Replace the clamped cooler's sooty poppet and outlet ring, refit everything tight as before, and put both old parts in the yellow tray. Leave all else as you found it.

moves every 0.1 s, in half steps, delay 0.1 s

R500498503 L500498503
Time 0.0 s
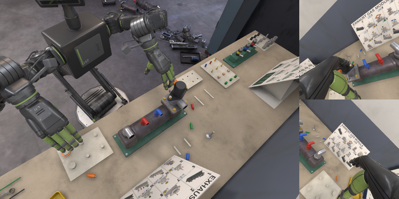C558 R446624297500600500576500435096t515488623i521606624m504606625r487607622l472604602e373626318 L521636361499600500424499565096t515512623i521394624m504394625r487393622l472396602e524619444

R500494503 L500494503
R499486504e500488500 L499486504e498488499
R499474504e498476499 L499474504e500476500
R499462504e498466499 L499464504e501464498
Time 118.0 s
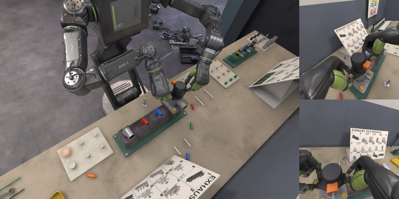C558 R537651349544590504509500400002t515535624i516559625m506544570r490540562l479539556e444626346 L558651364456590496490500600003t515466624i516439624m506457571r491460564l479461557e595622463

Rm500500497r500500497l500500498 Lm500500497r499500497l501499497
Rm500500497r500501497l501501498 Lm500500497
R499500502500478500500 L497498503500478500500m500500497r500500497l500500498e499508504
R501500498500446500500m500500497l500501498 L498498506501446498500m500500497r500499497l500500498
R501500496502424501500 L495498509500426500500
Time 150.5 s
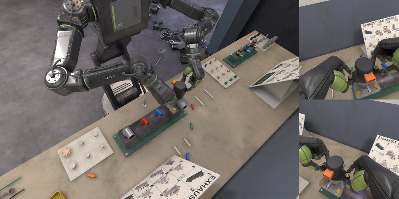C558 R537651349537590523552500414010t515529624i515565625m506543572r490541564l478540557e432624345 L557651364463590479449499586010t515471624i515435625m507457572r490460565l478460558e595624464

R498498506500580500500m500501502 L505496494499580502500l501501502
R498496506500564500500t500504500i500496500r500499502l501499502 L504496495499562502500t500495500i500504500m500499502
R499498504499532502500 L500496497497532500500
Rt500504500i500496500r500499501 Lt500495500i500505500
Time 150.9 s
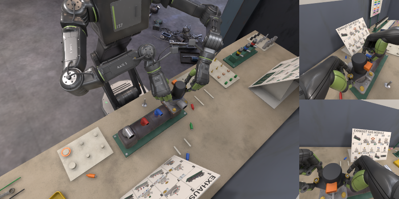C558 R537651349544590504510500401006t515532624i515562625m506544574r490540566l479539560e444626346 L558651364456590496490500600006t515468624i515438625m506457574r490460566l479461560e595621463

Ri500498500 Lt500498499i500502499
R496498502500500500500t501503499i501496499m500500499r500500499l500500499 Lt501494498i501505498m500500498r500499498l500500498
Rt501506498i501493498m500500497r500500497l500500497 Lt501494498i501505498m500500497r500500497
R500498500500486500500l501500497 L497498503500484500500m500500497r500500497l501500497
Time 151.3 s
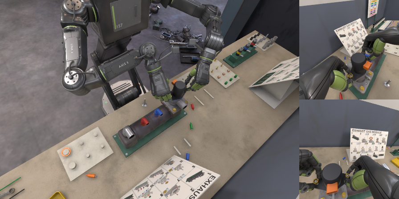C558 R537651349544590504510500400003t515534624i516560625m506544574r490540566l479539559e444626346 L558651364457590496491500600002t515466624i516441624m507456573r490460565l479461559e595621463

R501498498502454501500m500500497r500500497 L496498505500456500500m500500497r500500497e500516513
R500498497502430501500m500500497r500500497l501501498 L495498506500432500500m500500497r500500497l501499498e492538507
R499498494501420498500t501505499m500500497r500500497l500500498 L494498508500420500500m500500497r500500497l500500498e486538491
R501498496501414498500m500500497r500500497l500500498 L494496508500414500500m500500497r500500497l500500498
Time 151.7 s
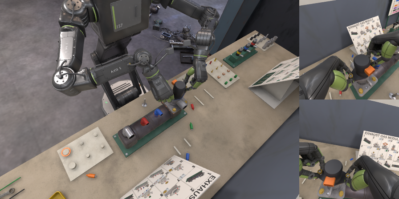C558 R537651349538590520546501411002t515535623i516559625m506544570r490540562l479540556e436624345 L558651364461590481455499589002t515466624i516441624m507456569r490460561l479460556e595625465

R504498495501416498500m500500497r500500497l500500498e477474494 L493494505497416500500m500500497l500500498
R505498497501422498500 L493496505497420500500e475504436
R504496498500442497500m500500497r500501498l500501498 L493496505500438500500m500499498r500499499l500499498e478496441
R502496501500470497500 L496496502501470498500e486496466
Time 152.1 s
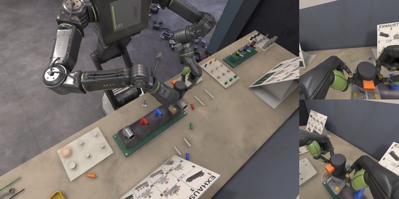C558 R538651348519590539589501455002t515534624i516558625m507544566r491540559l479540553e432620344 L557651365480590460410500544002t515465624i516441624m507456566r490460559l479460553e589629454

hold
Rr499502499l500501500 Lt501495499r500499499
hold
R499494502 L499494502
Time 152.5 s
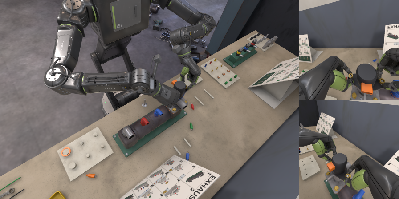C558 R538651348518590540591500459002t515534624i516558625m507544565r490542557l478541552e432620344 L557651365482590460409500541002t515465624i516441624m507455565r490459558l478459552e589628452

R499488502 L499488502
R499482502 L499482502
R499480504 L499480502
R500478503 L499480502
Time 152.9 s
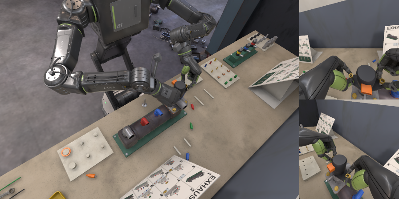C558 R537648348518590540591500459002t515534624i516558625m507544565r490542557l478541552e432619344 L557648364482590460409500541002t515465624i516441624m507455565r490459558l478459552e589627451

R500480503 L500482503
R499486502 L500486503
hold
hold
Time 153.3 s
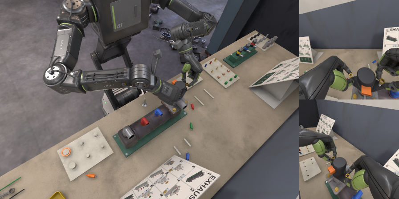C558 R537645348518590540591500459002t515534624i516558625m507544565r490542557l478541552e432618343 L557645364482590460409500541002t515465624i516441624m507455565r490459558l478459552e589626451

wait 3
R484492507500506500500 L499492517500504500500
R464486512500510500500 L501486534500510500500
R438480517500518500500 L502482555500518500500
R416480522500524500500 L499482571500524500500
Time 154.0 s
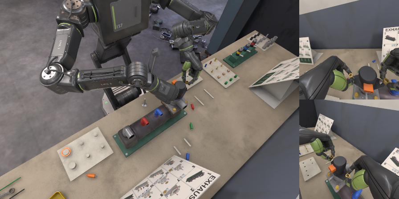C558 R534644349519590539589500455002t515534624i516558625m507544565r490542557l478541552e428617343 L557644368481590461411500545002t515465624i516441624m507455565r490459558l478459552e591626454

R404498520500528500500 L486500571500530500500e527496581
R402522516500530500500 L474524564500532500500e518504576
R406544509500530500500 L464548551500534500500
R411558502502528501500 L457566540502534501500
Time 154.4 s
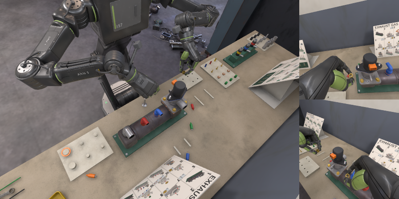C558 R512645353529590533576499435002t515534624i516558625m507544565r490542557l478541552e401616349 L554646384472590466424501565002t515465624i516441624m507455565r490459558l478459552e596627474

R419568501502528501500 L460576534502534501500
R425576504500528500500 L466582529500530500500
R439584505500520500500 L477588522500518500500
R453592503500512500500 L482594516e486538527
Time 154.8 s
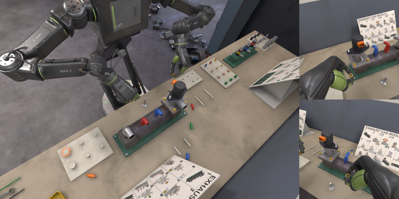C558 R495661354535590527561500421002t515534624i516558625m507544565r490542557l478541552e385617359 L545663391465590475441500581002t515465624i516441624m507455565r490459558l478459552e594634484

R472600503500506503500 L491598508e482540522
R486604501 L497598503e479542519
R494602501e512534502 L500596503e482536516
R499594502e513536500 L500586503
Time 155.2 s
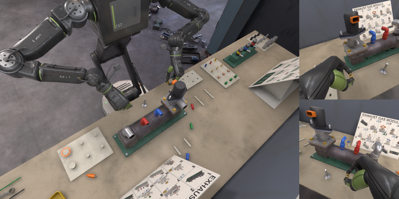C558 R489684354535590526558501419002t515534624i516558625m507544565r490542557l478541552e384624361 L543685392464590475442499581002t515465624i516441624m507455565r490459558l478459552e590643488

R500572503498500499500e513534503 L499562504
R497552503e510526503 L499542504
R499530502 L500526503
R502518501 L499518502
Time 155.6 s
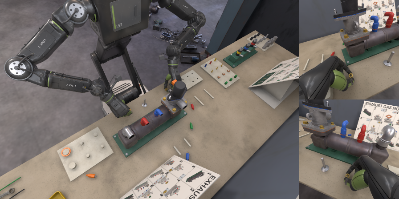C558 R489698354535590526559500419002t515534624i516558625m507544565r490542557l478541552e386628361 L543698392464590475442500581002t515465624i516441625m507455565r490459558l478459552e588646489

R502514501 L500512500
R499514502 L502512501
L500508503
R499510502
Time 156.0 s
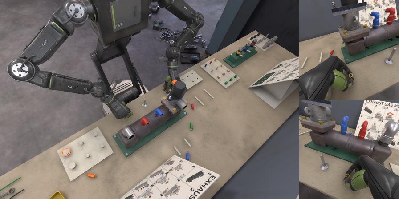C558 R489701354536590526559500419002t516535624i516559625m507544565r490542557l478541552e387630361 L543700393464590474442500581002t516465624i516441625m507455565r490459558l478459552e587647489

hold
hold
R500506500 L500504500
R500502500t499504499i500496499 L500500500500500500500t500497499r500499500
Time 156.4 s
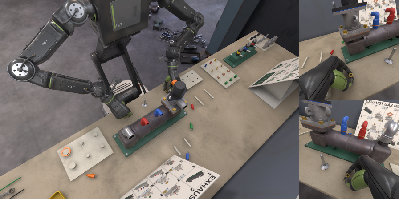C558 R489701354536590526559500419002t516535624i516559625m507544565r490542557l478541552e387630361 L543701393464590475442500581002t516464624i516440625m507455565r490459558l478459552e587647489

Rt500501500i500499500 Lt500499500i500501500r500499500
Rt500499500i500501500 Lt500501500i500499500r500501500
R499502502t500497500i499503500 Lt500503500i500497500r500501500
Rt500496500i500504500 Li500497500
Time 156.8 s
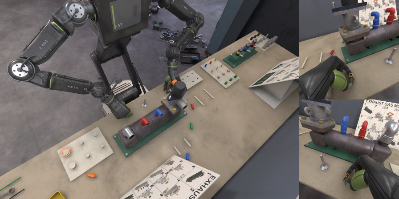C558 R489701354536590526559500419003t516534624i516559625m507544565r490542557l478541552e387630361 L544700392464590475442500581003t516465624i516439625m507455565r491459558l478459552e587647490

hold
Lt500503500
Ri499503500
R499498502t499496500i499504500 L499498502t500504501i500498500
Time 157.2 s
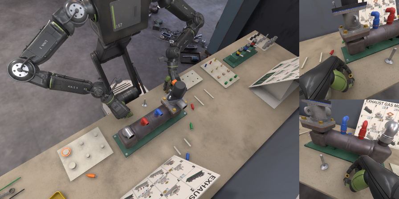C558 R489701354536590526559500419005t517532623i516561625m507544565r490542557l478541552e387630361 L544701392464590474442500581006t516467623i516437625m507455565r491459558l478459552e587648490

R499488502i499505501 L499486502
R499472502t499495501i499506501m500500502r500499502l500499501 L499470502t499504501i499496500
R499458502i500503501m500499505r500498503l500499504 L502458501t499503500i499498500m500501503r500500502l500500502
R499450502i500501500m500500504r500497504 L502452504t499503500m500501505
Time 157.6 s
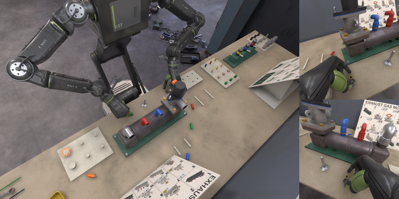C558 R489697354535590526558500419013t516528624i515567625m507544566r490542558l478541553e386629361 L543697392464590475442500581011t516471624i515434625m507455565r491459558l478459552e588647489

R494442501496500505500m500501504r500498504l500500503 L503444505504500495500m500500503r500501506l500502505
R491434498491500511500m500501504 L507434508509500489500i500499500m499500502l500501504
R487420494488500518500m500500502r500500502l500500502 L508420512511500483500m499500502r499501504l500500503e521462468
R484410495486500520500m500500502r500500502 L510412513514500480500l500500502
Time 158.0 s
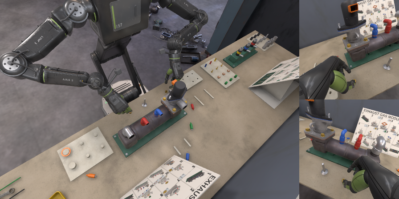C558 R488684353530593522558500419015t515526624i515567625m507544571r490539563l478540557e384623361 L545684394469593478442500581013t515473624i515433625m506456569r491460564l478461557e590642487

R483412496486500520500m500500502 L511412514516500480500m500500502r500500502
R484422497488500518500r500500502 L509422515515500481500m500500502
R490442500490498515500r500501501l501499501 L507442511510500488500m500500502l501500501
R494464501494498508500r500501501 L505462507506500492500m500500502
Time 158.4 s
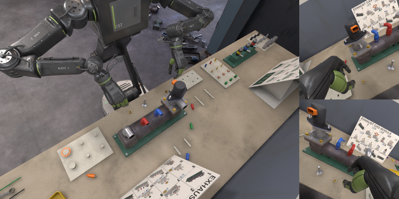C558 R483666351516598512558500419014t515526624i515567625m507544573r490539565l478540558e385616358 L548666397484598489442500581014t515473624i515432625m506457572r490460566l478461559e595632477

R497482500497500503500r500501501 L502480504m500500502
R499492502499500502500 Lm500500502
R500498503
hold
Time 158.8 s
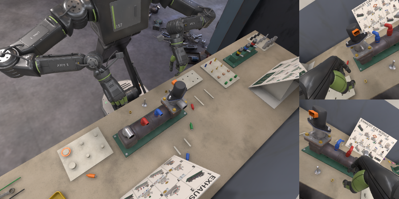C558 R483663351514598510558500419015t515526624i515567625m507544574r490540566l479539559e385616358 L548663397485598490442500581014t515473624i515432625m506457574r490460566l479461559e595631475

hold
Lt500505501i500495502m500500504
Lt499516503i500482503m499495522
Lt500529501i503474501m498473543
Lt500532498i507471498m498449545
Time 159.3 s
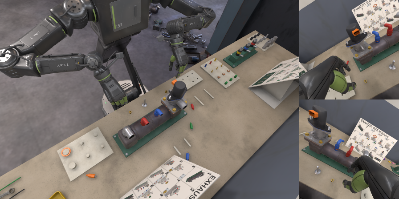C558 R483664351514598510558500419015t515526624i515567625m507544574r490540566l479539559e385616358 L548663397485598490442500581031t515484627i515420628m506456589r490460566l479461559e595631475

Lt500523496i508479496m501443526
Lt500512497m502465507
Lm502483500
Lm501494500
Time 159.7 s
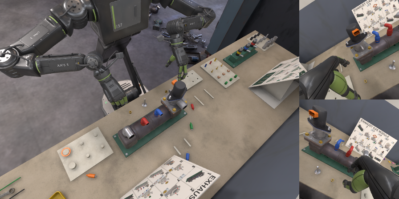C558 R483664351514598510558500419015t515526624i515567625m507544574r490540566l479539559e385616358 L548663397485598490442500581096t515511623i523398626m506397625r490460566l479461559e595631475

hold
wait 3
Rt500499501i500502501m499500502
Rt499490502i500513502m499501514
Rt499476501i503525501m498514535
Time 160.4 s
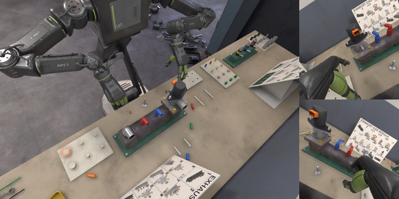C558 R483664351514598510558500419016t515525625i515569626m506544575r490540566l479539559e385616358 L548663397485598490442500581096t515512623i523398626m506394626r490460566l479461559e595631475

Rt500468499i506531499m498544547
Rt501472497i506523498m498554535
Ri506513497m502542515
Rt500493498m502525501
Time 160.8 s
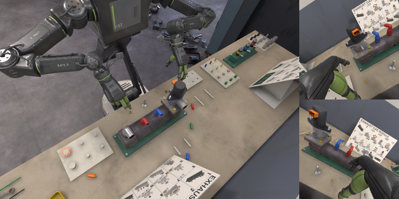C558 R483664351514598510558500419094t515490624i522603625m504595626r490540566l479539559e385616358 L548663397485598490442500581096t515512623i523398626m506394626r490460566l479461559e595631475

Ri502503499
hold
hold
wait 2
L499482502t500495501i500501500m500505500
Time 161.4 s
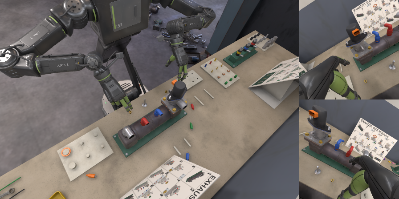C558 R483664351514598510558500419096t515488623i524606624m506606625r490540566l479539559e385616358 L548663397485598490442500581096t515512623i523398626m506394626r490460566l479461559e595631475

L497464497t500492502i500502500
L495438493t500493501e507466469
L495418491t500494501i501503499m500505500
L494404488t500496500i501502498
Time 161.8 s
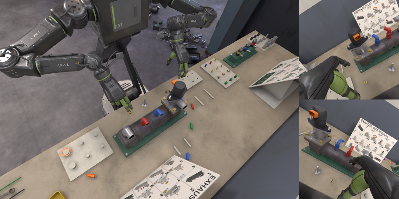C558 R483664351514598510558500419096t515488623i524606624m506606625r490540566l479539559e385616358 L547654396486598490442500581088t515504625i523404627m506398625r490460566l479461559e596625469

L494402485t500496500i500504498m500510500
L493412477i500500499m500505500
L495428468500502500500t500497500i500503500m500505500e496446458
L498450468500510497500t500501500i500501500m500500499
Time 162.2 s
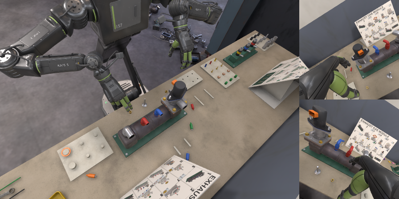C558 R483664351514598510558500419096t515488623i524606624m506606625r490540566l479539559e385616358 L546634391485598490442500581078t515500625i524407625m506407625r490460566l479461559e595614459

L500468469501520496500t500494500i500504500m500503499r500500499
L501478467502528494500t500498500i500501500m500502500r499500500
L501482464501532493500t500493500i500504500m500505500r500500499
L501486460499534492500t500501500i501500500m500501501r500500501
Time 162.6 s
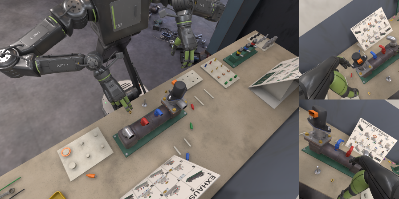C558 R483664351514598510558500419096t515488623i524606624m506606625r490540566l479539559e385616358 L546627383488599494456500590071t515496625i524410625m506410625r490460566l479461559e594610455

L501490457501534493500i500499500
L501494454501532493500m500498500
L502498453501532493500
L502500450502534491500
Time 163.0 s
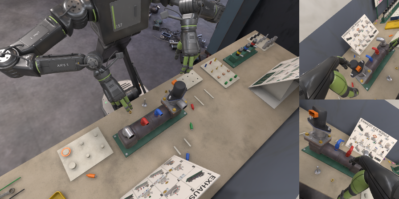C558 R483664351514598510558500419096t515488623i524606624m506606625r490540566l479539559e385616358 L546626373492600497480501598072t515497625i524410626m506410625r490460566l479461559e592610450

L503500451502534491500
L501502454501532493500
L501506460501532493500t500502500
L501518467499526494500t500496500i500502500m500503500r500500499
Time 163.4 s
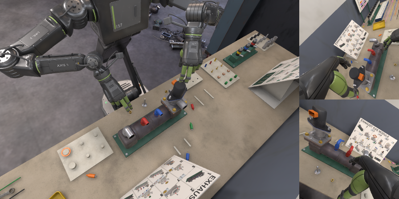C558 R483664351514598510558500419096t515488623i524606624m506606625r490540566l479539559e385616358 L547626363497600500503500600072t515497625i524410625m506410625r490460566l479461559e589609445

L502530476498516496500t500498500i500501500m500502500
L502546488t500494500i500503500m500504500
L501552498t500500499i500501500m500501500
L502544501t500496500i500503500m500503500
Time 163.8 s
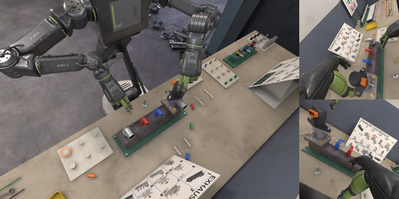C558 R483664351514598510558500419096t515488623i524606624m506606625r490540566l479539559e385616358 L547635357500600500516500599066t515493625i524412625m506413625r490460566l479461559e587614443

L502532504500500500500t500502500i500499500m500499500
L499518504i500499500
hold
L500498503
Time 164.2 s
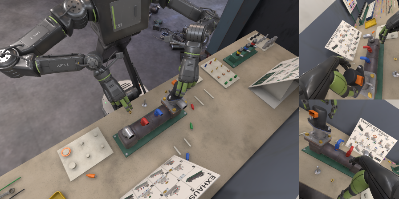C558 R483664351514598510558500419096t515488623i524606624m506606625r490540566l479539559e385615358 L547641357500600500516500599067t515494625i524412625m506412625r490460566l479461559e587617443

Lt500495500i500505500m500506500
Lt500489500i500511500m500512500
Li500512500m500512500
Lt500490500i500511500m500510500
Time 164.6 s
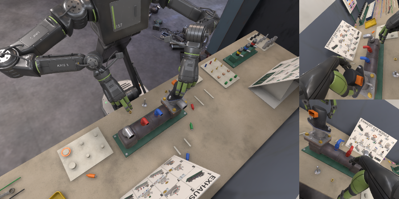C558 R483664351514598510558500419096t515488623i524606624m506606625r490540566l479539559e385615358 L547641357500600500516500599050t515486625i524421626m506422625r490460566l479461559e587617443

Lt500503500i500505500m500501500
Lt500497499i500502499m500502499
Lt501486498i499505499m500506498r500499498l500500498
Lt502475495i499510498m500511497r500500497
Lt502474495i499511498m500512497r500500497l501500497
Lt501473494i499514497m500514496r500500497
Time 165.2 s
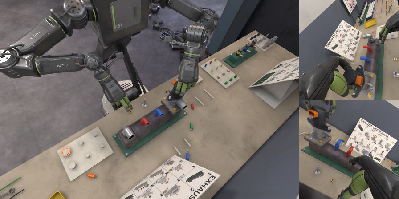C558 R483664351514598510558500419096t515488623i524606624m506606625r490540566l479539559e385616358 L547641357500600500516500599045t516484624i524425625m506424625r490460564l479461558e587617443

Lr500500497l501499498
Lr500500497l500500498
Lr500500497l500500498
hold
Lr500499497l500499498
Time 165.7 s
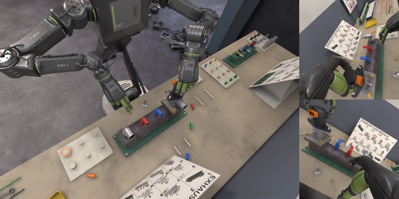C558 R483664351514598510558500419096t515488623i524606624m506606625r490540566l479539559e385616358 L547641357500600500516500599045t515484624i524425625m507425625r490460559l479460554e587617443

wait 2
Lr499499499l500499498
L501496506
hold
L502496504r500498499
